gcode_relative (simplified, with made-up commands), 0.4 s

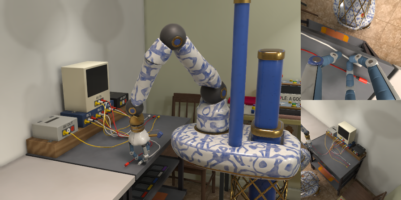R 328 168 15, -3 -18 -98, 18 97 -18, 16, tips 0 -34 147, 7 -1 143, -6 0 144. Base. Camera -211 1329 608, 38 -89 -25, -92 -39 -2

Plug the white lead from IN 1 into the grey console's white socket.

G91 G1 X0.4 Y-0.7 Z16.2 A1.0 B-0.2 C-0.3 S14.1
